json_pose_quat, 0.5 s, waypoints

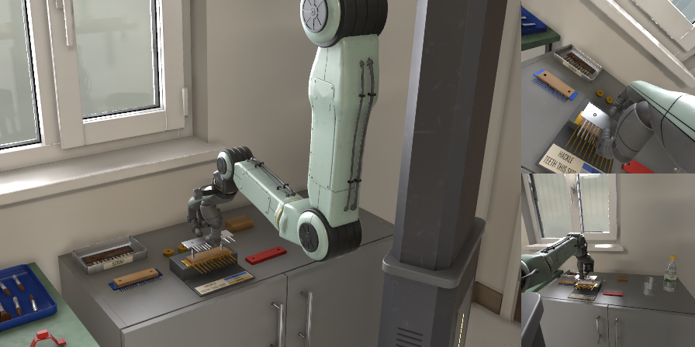R 483 -195 892, -6 4 -100, 89 -46 -7, 16, tips 22 32 129, 23 79 131, 8 54 76, -14 51 67. Base. Camera -319 1050 1653, 43 -83 -36, -88 -47 2
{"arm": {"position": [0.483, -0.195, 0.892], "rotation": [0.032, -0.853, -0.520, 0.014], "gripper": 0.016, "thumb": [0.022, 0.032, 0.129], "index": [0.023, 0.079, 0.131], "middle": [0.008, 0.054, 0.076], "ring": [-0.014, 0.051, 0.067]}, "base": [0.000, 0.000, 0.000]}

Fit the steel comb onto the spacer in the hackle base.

{"arm": {"position": [0.483, -0.195, 0.862], "gripper": 0.000, "thumb": [0.023, 0.041, 0.125], "index": [0.025, 0.068, 0.126], "middle": [0.008, 0.053, 0.076]}, "base": [0.000, 0.000, 0.001]}
